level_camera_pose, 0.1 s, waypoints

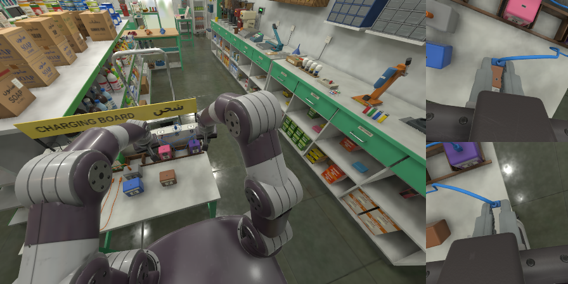R -33 547 500, -5 94 34, 99 0 15, 11. L -293 543 425, -16 93 32, 90 0 44, 16. Base. Camera 780, 0 75 67, 100 0 0
R492637375495594534599500515011 L427636356484593532590500544016 B500500500

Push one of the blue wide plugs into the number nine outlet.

R492637374495594535599500515000 L427635356483593532590501543000 B512512491
